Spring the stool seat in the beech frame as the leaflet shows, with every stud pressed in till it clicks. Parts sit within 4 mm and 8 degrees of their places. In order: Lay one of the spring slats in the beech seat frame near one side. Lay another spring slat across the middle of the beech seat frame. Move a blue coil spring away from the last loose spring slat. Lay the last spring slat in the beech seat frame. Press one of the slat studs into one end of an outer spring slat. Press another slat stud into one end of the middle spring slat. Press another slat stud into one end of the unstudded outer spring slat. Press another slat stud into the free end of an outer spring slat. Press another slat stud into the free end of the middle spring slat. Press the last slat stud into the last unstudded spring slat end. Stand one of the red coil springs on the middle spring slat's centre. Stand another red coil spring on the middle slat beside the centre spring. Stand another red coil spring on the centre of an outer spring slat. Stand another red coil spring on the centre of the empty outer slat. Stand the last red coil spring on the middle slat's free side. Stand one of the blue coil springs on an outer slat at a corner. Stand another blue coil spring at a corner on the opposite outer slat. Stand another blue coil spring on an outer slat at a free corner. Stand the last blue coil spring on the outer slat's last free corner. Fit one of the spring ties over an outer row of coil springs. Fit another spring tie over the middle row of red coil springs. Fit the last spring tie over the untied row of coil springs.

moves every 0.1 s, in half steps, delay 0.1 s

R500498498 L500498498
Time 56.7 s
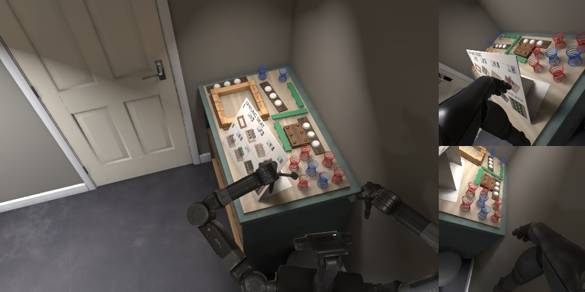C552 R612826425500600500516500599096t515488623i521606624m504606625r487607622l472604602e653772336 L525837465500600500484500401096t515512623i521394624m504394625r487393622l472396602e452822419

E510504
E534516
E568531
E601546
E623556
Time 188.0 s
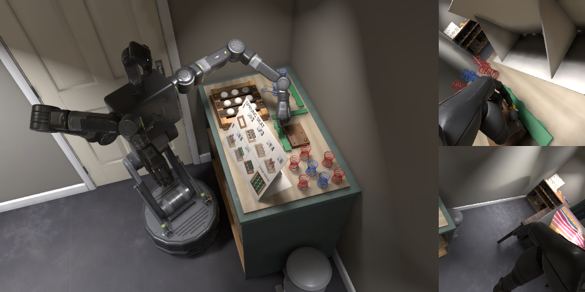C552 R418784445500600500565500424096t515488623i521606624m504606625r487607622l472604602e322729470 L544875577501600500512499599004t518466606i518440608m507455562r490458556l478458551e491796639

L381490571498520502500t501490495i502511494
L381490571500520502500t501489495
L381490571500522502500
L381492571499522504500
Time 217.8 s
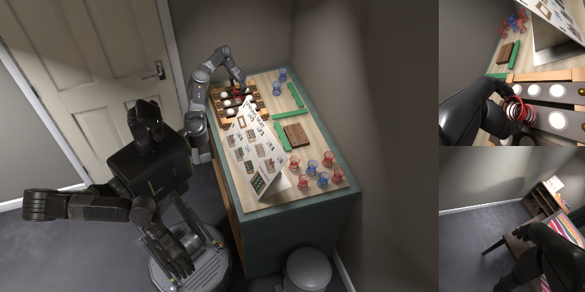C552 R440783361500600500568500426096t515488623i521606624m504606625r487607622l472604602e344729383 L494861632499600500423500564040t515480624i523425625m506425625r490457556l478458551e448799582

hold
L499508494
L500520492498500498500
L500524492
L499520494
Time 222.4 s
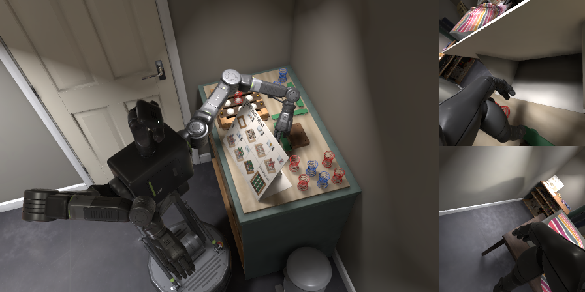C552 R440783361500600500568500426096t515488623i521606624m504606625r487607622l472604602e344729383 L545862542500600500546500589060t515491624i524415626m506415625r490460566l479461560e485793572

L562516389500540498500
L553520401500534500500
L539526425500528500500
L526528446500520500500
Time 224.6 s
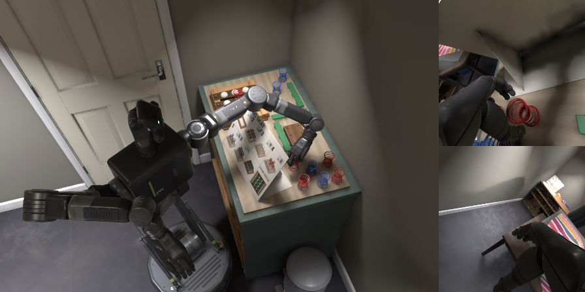C552 R440783361500600500568500426096t515488623i521606624m504606625r487607622l472604602e344729383 L560875517500600500573500568060t515491624i524415626m506415625r490460566l479461560e513800549

L498516500
L498506498
hold
hold
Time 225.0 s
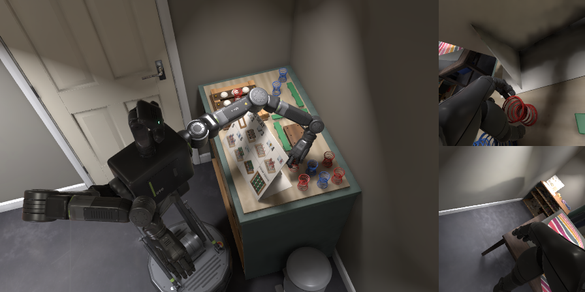C552 R440783361500600500568500426096t515488623i521606624m504606625r487607622l472604602e344729383 L560878517500600500573500568060t515491624i524415626m506415625r490460566l479461560e514801548

L498498498t500494500i500505500m500506500
Lt500488500i500511500m500511500
Li500512500m500512500
Lt501496500i500501500m500502500
Lt501492499i499502499m500502499r500500498l500500498
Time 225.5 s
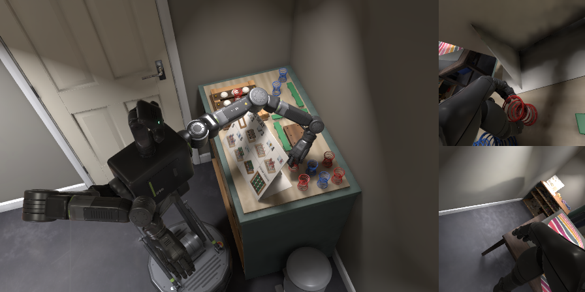C552 R440783361500600500568500426096t515488623i521606624m504606625r487607622l472604602e344729383 L560878516500600500573500568042t515482624i524425626m506425626r490460566l479461560e514801548

Lt501486498i499505499m500504498r500500497l501500497
L498496498i499507499m500506498r500500497
L498492498t501487498i499509499m500508499r500500497l501499497
L498480500500498500500r500500497
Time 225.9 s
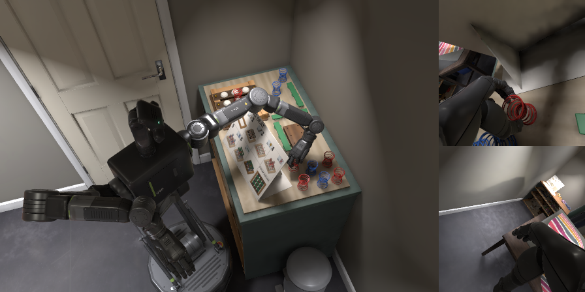C552 R440783361500600500568500426096t515488623i521606624m504606625r487607622l472604602e344729383 L560878517500600500573500568040t515480624i524424625m506425625r490460563l479461557e514801548

L497464503500494500500r500500497l500500498
L491450521500486500500t500486497m500507498r500500497l500500498
L479444551502476500500
L463450582502466500500r500499497l500499498
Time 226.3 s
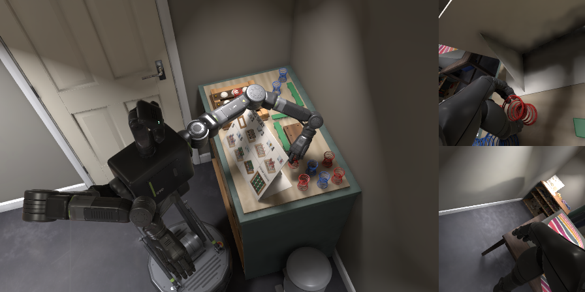C552 R440783361500600500568500426096t515488623i521606624m504606625r487607622l472604602e344729383 L559871519500600500569500573040t515480624i523425625m506426625r490460559l479460554e511799551

L454460605500456500500
L450472614500452500500e408476574
L450478614500448500500i500507499r499499499l500499499e408484566
L453484608500448500500
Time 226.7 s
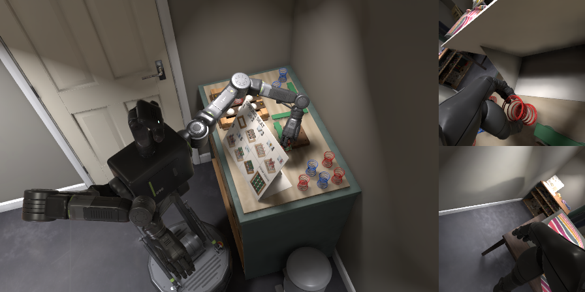C552 R440783361500600500568500426096t515488623i521606624m504606625r487607622l472604602e344729383 L550864540500600500544500590040t514480624i523425625m506426625r490459557l479459552e495794566

L457486603500448500500
L458486599500448500500r500499499l500499499
L458486597500448500500
L458488597502448500500
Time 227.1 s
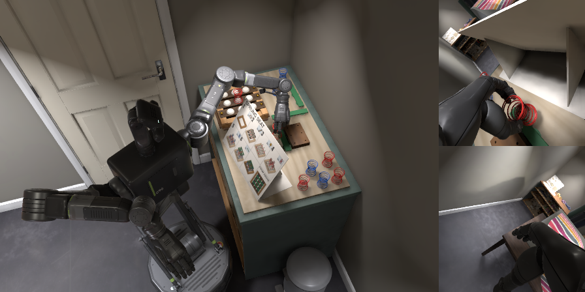C552 R440783361500600500568500426096t515488623i521606624m504606625r487607622l472604602e344729383 L541862561500600500509500600040t514480624i524425625m507426625r490458556l478458551e478791576

L460488596502448500500
L458488595502448500500
L459486593500448500500e442496512
L459486593500448500500e449496509
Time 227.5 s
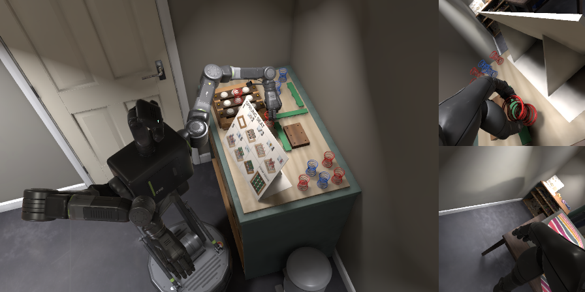C552 R440783361500600500568500426096t515488623i521606624m504606625r487607622l472604602e344729383 L533860581499600500473500596040t514480624i524425625m507426625r490458556l478458551e464790580

L458486597502448500500e454496506
L457486601502448500500e458498503
L456486607502448498500
L455486611500448498500e470524504
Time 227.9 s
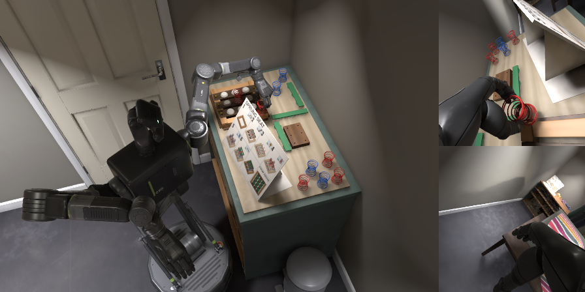C552 R440783361500600500568500426096t515488623i521606624m504606625r487607622l472604602e344729383 L525858601499600500441500581040t514480624i524425625m507426625r490458556l478458551e454789581

L453490612500448500500
L453494608500452500500t502486497r500499500
L457500601502458500500
L466508580502468500500
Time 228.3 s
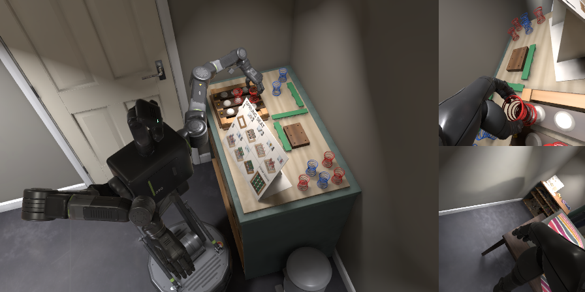C552 R440783361500600500568500426096t515488623i521606624m504606625r487607622l472604602e344729383 L515857624500600499417501556040t515480624i524425625m507426625r490457556l478458551e450794582

L475520556502474500500
L485520531502484500500
L493510513
L498500500502498500500
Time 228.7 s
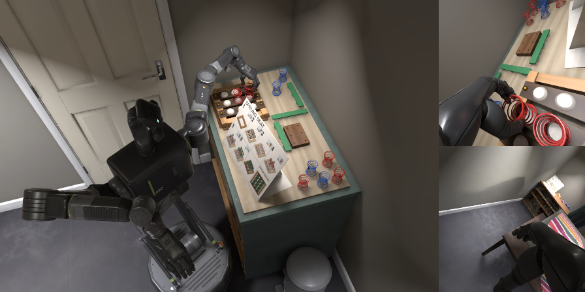C552 R440783361500600500568500426096t515488623i521606624m504606625r487607622l472604602e344729383 L511860635500600500409500542040t515480624i524425625m507426625r490457556l478458551e455800581

hold
hold
L498498498
L497502497
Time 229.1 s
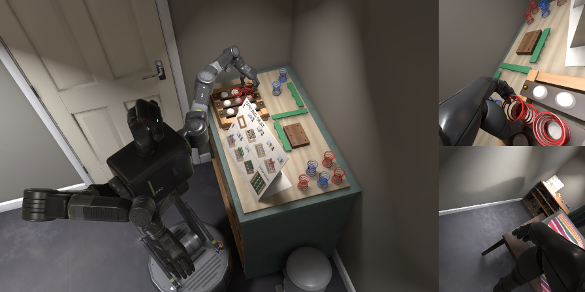C552 R439783361500600500568500426096t515488623i521606624m504606625r487607622l472604602e344729383 L510861635500600500409500541040t515480624i524425625m507426625r490457556l478458551e455800581

L497510497
L497516495
L499518496
L499516494
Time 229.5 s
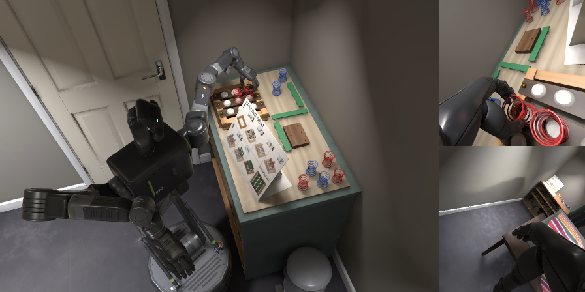C552 R440783361500600500568500426096t515488623i521606624m504606625r487607622l472604602e344729383 L510864635500600500409500541040t515480624i524425625m507426625r490457556l478458551e456802581

L501512494
L499510496
hold
hold
